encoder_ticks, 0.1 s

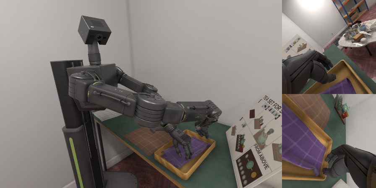R joints 77 26 -91 59 113 -55 -96, 629 -99 69, 38 0 -93, -33 93 -13, 18, tips 12 24 104, 20 54 106, 5 55 106, -9 33 56, -18 33 50. L joints 64 -8 -90 74 26 -51 53, 488 -248 69, 15 -15 -98, -70 69 -21, 19, tips 13 -23 105, 20 -55 105, 5 -55 106, -8 -34 56, -18 -33 50. Torso joints 686. Base. Camera 369 -721 483, -9 96 -27, 99 8 -6
2919,2344,1009,2720,3334,1417,952,18,12,24,104,20,54,106,5,55,106,-9,33,56,-18,33,50,2774,1958,1021,2895,2346,1468,2656,19,13,-23,105,20,-55,105,5,-55,106,-8,-34,56,-18,-33,50,686,0,0,2048

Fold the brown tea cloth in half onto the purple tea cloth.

2941,2361,1008,2768,3324,1413,994,18,12,23,105,20,54,106,5,55,106,-9,33,56,-18,33,50,2794,1972,1030,2939,2362,1437,2660,19,13,-23,105,20,-55,105,5,-55,106,-8,-34,56,-17,-33,49,686,0,0,2048
